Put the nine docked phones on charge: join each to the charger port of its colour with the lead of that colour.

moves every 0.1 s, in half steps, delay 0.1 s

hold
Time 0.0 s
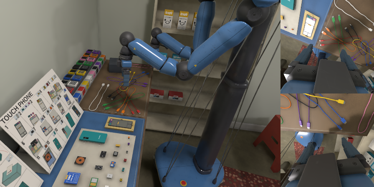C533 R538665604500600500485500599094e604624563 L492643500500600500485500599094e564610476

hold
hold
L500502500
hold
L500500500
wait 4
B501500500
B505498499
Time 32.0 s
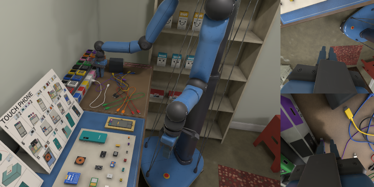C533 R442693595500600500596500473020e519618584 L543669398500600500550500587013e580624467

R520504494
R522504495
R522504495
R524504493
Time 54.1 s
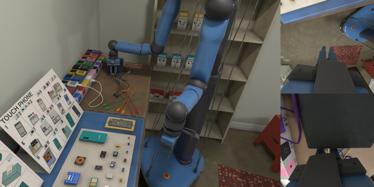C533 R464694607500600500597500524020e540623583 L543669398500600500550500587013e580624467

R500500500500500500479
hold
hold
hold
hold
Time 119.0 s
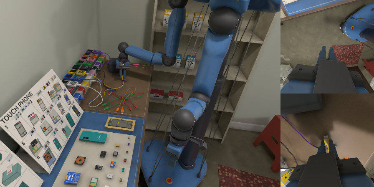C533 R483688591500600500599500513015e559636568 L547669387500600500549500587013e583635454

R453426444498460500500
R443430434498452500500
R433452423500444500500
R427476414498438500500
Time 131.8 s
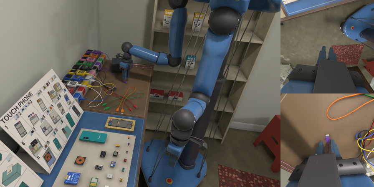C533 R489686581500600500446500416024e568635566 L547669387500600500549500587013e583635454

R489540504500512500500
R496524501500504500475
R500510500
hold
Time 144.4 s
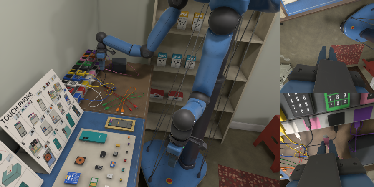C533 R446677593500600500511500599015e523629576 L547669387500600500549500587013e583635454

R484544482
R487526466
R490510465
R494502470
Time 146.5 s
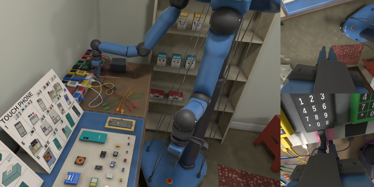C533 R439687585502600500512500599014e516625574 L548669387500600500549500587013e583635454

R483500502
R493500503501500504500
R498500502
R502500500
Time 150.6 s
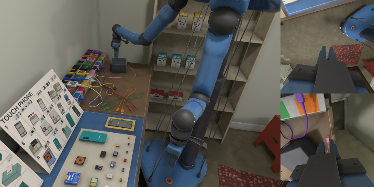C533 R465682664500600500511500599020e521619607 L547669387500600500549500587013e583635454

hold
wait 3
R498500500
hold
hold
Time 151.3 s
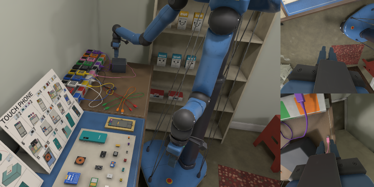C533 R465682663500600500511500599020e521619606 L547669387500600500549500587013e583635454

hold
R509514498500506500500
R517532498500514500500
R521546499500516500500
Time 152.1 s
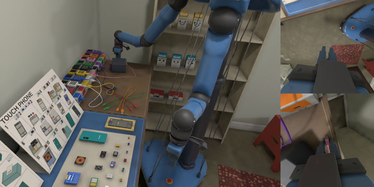C533 R469693663500600500523500597020e523620606 L547669387500600500549500587013e583635454

hold
hold
R500500500500500500479
hold
hold
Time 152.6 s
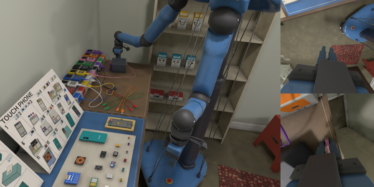C533 R469694663500600500523500597020e523620606 L547669387500600500549500587013e583635454

hold
hold
hold
R500496498
R500480498
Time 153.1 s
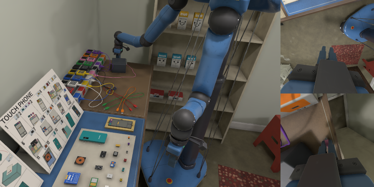C533 R469694663500600500523500597010e523620606 L547669387500600500549500587013e583635454

R501458494500498500500
R504434480500490500500
R508418463500482500500
R512418447500476500500
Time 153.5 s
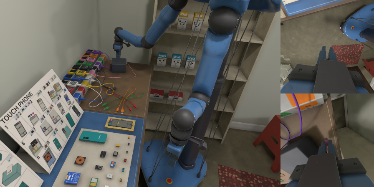C533 R470683660500600500518500598010e525622603 L547669387500600500549500587013e583635454

R514430440500472500500
R512456447498476498500
R509480461498482498500
R504492472498486500500
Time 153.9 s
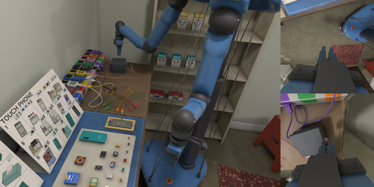C533 R472670648500600501500499600010e529627595 L547670387500600500549500587013e583635454

R504498474500490500500
R502498453500492500500
R500496426500492500500
R496498409500498500500
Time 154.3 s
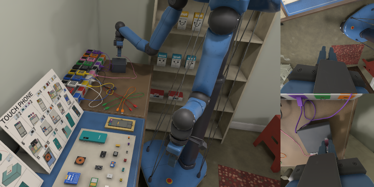C533 R473669639500600500492500600010e532629590 L547669387500600500549500587013e583635454

R490500401498506500500
R479502401498512500500
R467504412500514500500
R441508452498514500500
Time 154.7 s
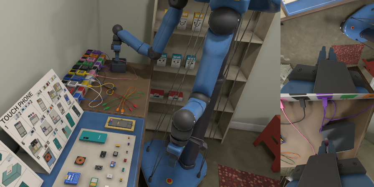C533 R469670617500600501497499600010e536632581 L547669387500600500549500587013e583635454

R417508494498514502500
R406508524500514502500
R409508541500510502500
R415508540500508500500
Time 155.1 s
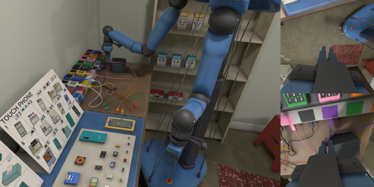C533 R451672617500600500508500600010e525628583 L547669387500600500549500587013e583635454

R425510532
R444510520502502502500
R465508510
R483504504
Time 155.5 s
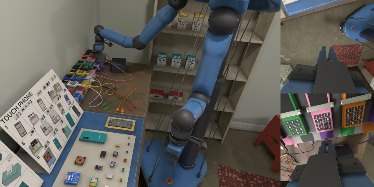C533 R437674623500600500511500599010e510619590 L547669387500600500549500587013e583635454

R491502502
hold
R500500502
hold
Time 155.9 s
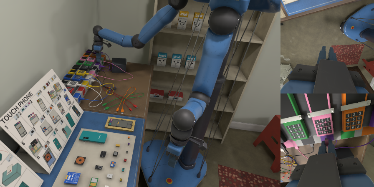C533 R435675623500600500511500599010e508618590 L547669387500600500549500587013e583635454

hold
R494498501
R489498502
R487500501
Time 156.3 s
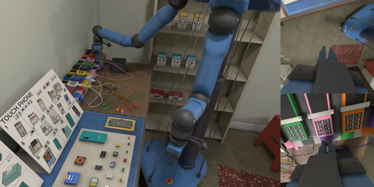C533 R434675623500600500511500599010e508617591 L547669387500600500549500587013e583635454

R487500501
R489498502
R487498501
R481498502499502504500
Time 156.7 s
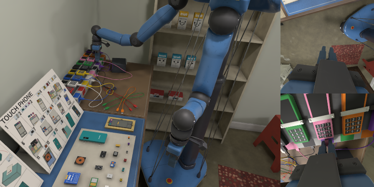C533 R432675623501600500511500599010e505615591 L547669387500600500549500587013e583635454

R474498504501502506500
R470498504
R472498504501500506500
R470498504
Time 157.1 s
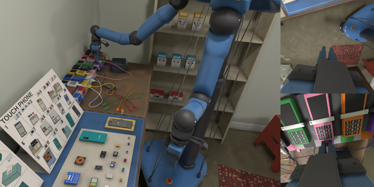C533 R431675624501600500512500599010e503614592 L548669387500600500549500587013e583635454

R474498504503500507500
R485498503503500505500
R496498501502500502500
R502498500
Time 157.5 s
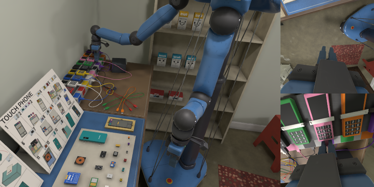C533 R431675624500600500511500599010e503614592 L548669387500600500549500587013e583635454

R504498499500500502500
hold
hold
R502498498500500500510
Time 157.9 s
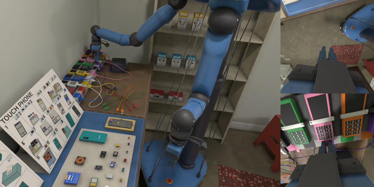C533 R431675624500600500511500599010e505615591 L547669387500600500549500587013e583635454

hold
hold
hold
hold
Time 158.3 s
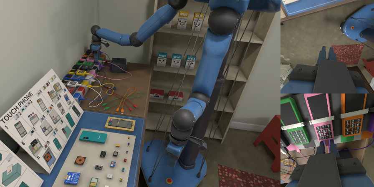C533 R431675623500600500511500599020e505615591 L547669387500600500549500587013e583635454

hold
R507490497
R516474493500498500500
R527472471500490500500
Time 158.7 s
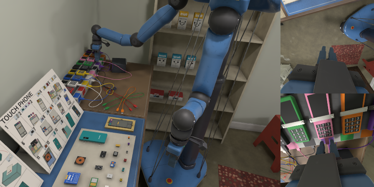C533 R433673623500600500511500599020e506616591 L547669387500600500549500587013e583635454

R538484433500478500500
R543494403500470500500
R544498389500464498500
R543502383500462498500
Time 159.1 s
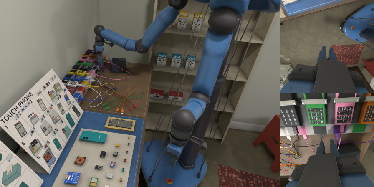C533 R441670607499600500493500600020e514623584 L547669387500600500549500587013e583635454

R543504383498462500500
R545502385498462500500
R545502385498460500500
R545502383498460500500
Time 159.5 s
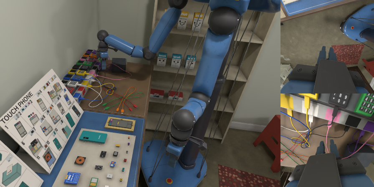C533 R450670581499600500464499593020e526630573 L547669387500600500549500587013e583635454

R545502381500462498500
R543502383500462498500
R543502383498462500500
R543502383498462500500
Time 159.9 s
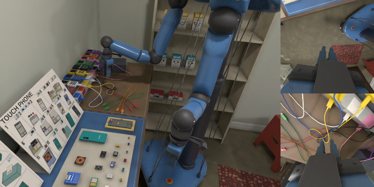C533 R460670555500600501438499579020e536633566 L547669387500600500549500587013e583635454

R543502383498462500500
R543502383498462500500
R543500383498460500500
R543504383498462500500
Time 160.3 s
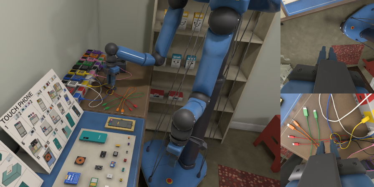C533 R470671529500600500418499557020e540634561 L547669387500600500549500587013e583635454

R543508383500462500500
R539522392500464500500
R533540407498470500500
R524544432498478500500
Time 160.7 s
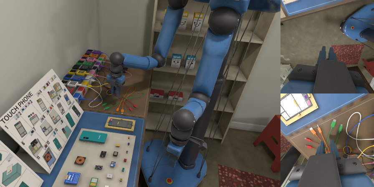C533 R479674505499600501405499532020e540633555 L547669387500600500549500587013e583635454

R514536458498486500500
R507522477498492500500
R503512488
hold
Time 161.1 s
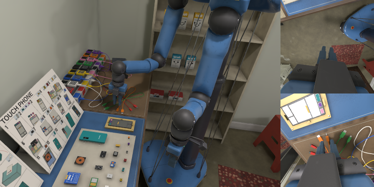C533 R482681496500600500403500523020e540632551 L547669387500600500549500587013e583635454

hold
hold
R502516509502498502500
R505536515501498506500
R504548517500496508500
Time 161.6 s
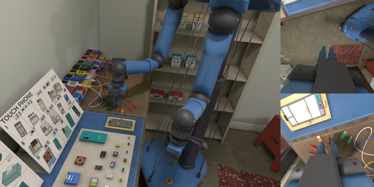C533 R482683497499600501403499522020e540633552 L547669387500600500549500587013e583635454

R505550515502496509500
R502536509
R499522504
R500512500500500500479
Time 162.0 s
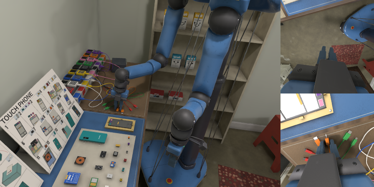C533 R483692500494600501402494520021e544634555 L547669387500600500549500587013e583635454

hold
R498512502
hold
hold
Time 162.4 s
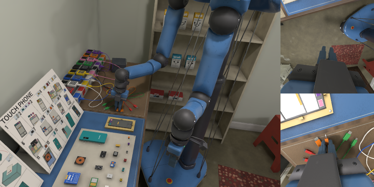C533 R483693500494600501402494520011e544634555 L547669387500600500549500587013e583635454

hold
hold
hold
hold
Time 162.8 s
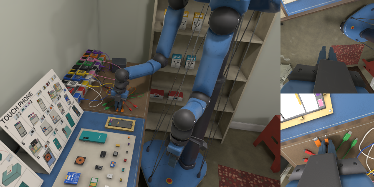C533 R483693500493600501402493520010e544634555 L548669387500600500549500587013e583635454

R500488502500502500500
R496470507500506498500
R482456525499524494500
R467458544496544491500
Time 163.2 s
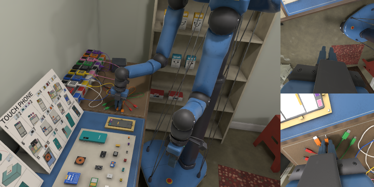C533 R483690500494600501403494522010e544634555 L547669387500600500549500587013e583635454

R455476564495564493500
R446494576499576496500
R444504575500576498500
R450512567500568500500
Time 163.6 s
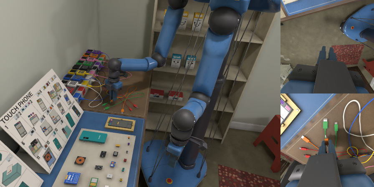C533 R473684514500600500423500563010e540633557 L547669387500600500549500587013e583635454

R465526547500548500500
R480540526502526500500
R491534510502512500500
R497522503
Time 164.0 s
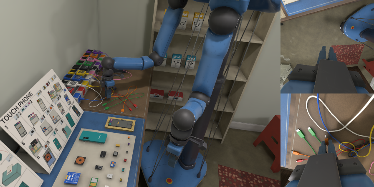C533 R465690524500600500452500588010e537633559 L547669387500600500549500587013e583635454

R500510500
hold
hold
R502500500500500500510
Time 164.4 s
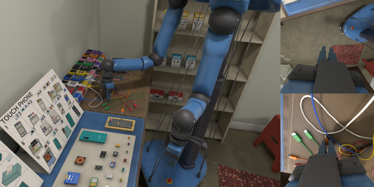C533 R464693525500600500454500589010e537633558 L547669387500600500549500587013e583635454

hold
hold
hold
hold
hold
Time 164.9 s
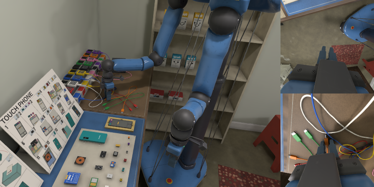C533 R465693525500600500454500589020e537633559 L547669387500600500549500587013e583635454

R498488498500498500504
R499468496
R500460492
R501468486
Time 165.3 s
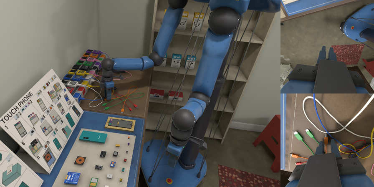C533 R465690524500600500453500588024e537633558 L547669387500600500549500587013e583635454

R501476476500498500500
R500482463
R499486442498496500500
R500488418498494500500
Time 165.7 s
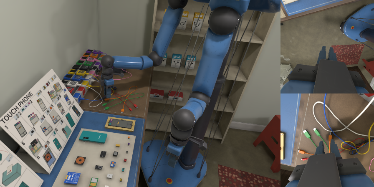C533 R465684519500600500452500588024e535632556 L547669387500600500549500587013e583635454

R501488416500492500500
R500492436
R501496461500498500500
R502498482
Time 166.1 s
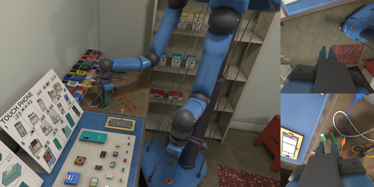C533 R465682502500600500448500586024e530629548 L547670387500600500549500587013e583635454

R501498494
hold
hold
hold
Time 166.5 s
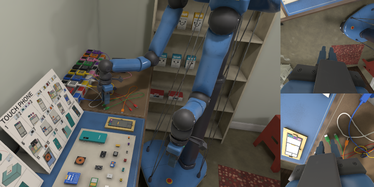C533 R465682500500600500448500585024e529629547 L547669387500600500549500587013e583635454

R505516503500490500500
R510532509500480500500
R512546509500476500500
R512552509500478500500
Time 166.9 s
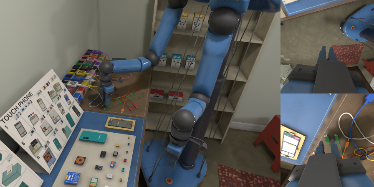C533 R466685501500600500441500581024e530629548 L547670387500600500549500587013e583635454

R509540506500486500500
R503524503
R500510500
R500502500
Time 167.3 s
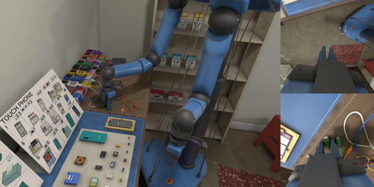C533 R468694502500600500433500574024e532630549 L547669387500600500549500587013e583635454

hold
R500500500500500500475
hold
hold
R500498500
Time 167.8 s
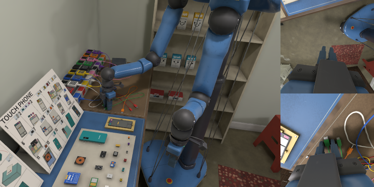C533 R468695502500600500433500574021e532630549 L547669387500600500549500587013e583635454

hold
hold
R502496500
R502480502
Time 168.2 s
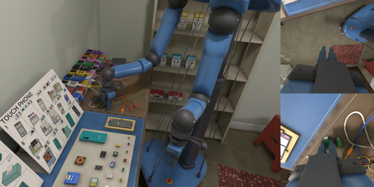C533 R468694502500600500433500574014e532630549 L547669387500600500549500587013e583635454

R504460511500504500500
R513450544500514500500
R522450575500522500500
R528458593500526500500
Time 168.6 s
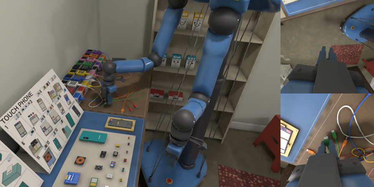C533 R469685508500600500438500579014e535631552 L547670387500600500549500587013e583635454

R530468601500530500500
R530474603500530498500
R528474601500530498500
R528476601502530500500
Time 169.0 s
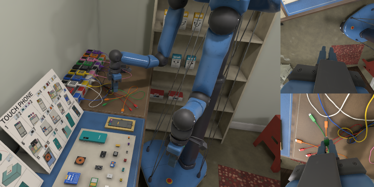C533 R476678530500600499457501590014e546635562 L547669387500600500549500587013e583635454

R526478602502530500500
R517480604502528498500
R505482606502524498500
R488488606502520500500
